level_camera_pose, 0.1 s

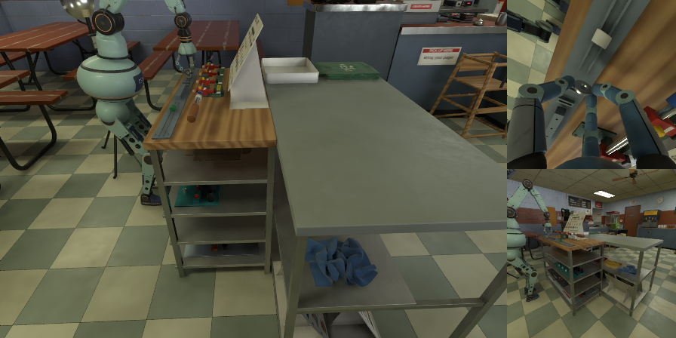R -353 444 1620, 1 100 0, 100 -1 4, 20, tips 0 -37 146, 8 4 147, -8 4 147. Base. Camera 1332, 0 56 83, 100 0 0
R412611655501600500600499504020t500500500i500500500m500500500 B500500500

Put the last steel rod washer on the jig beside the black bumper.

R413609666503600500600497504005t500504499i494496497m505497497
